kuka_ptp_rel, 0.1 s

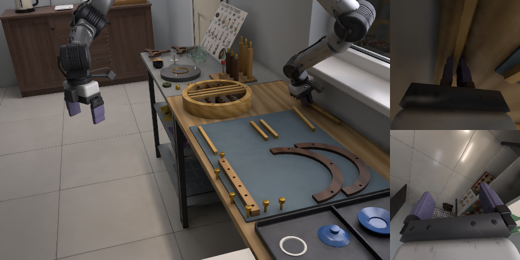R joints 45 14 -59 71 44 -89 45, 558 -85 198, 0 0 -100, 0 100 0, 94. L joints -22 48 -95 96 -5 -61 -26, -233 315 22, -33 24 -91, 75 -52 -41, 12. Torso joints 550. Base. Camera 1213 772 669, -72 -51 -46, -56 83 -4

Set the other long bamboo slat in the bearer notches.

L: GRIP(0.0)
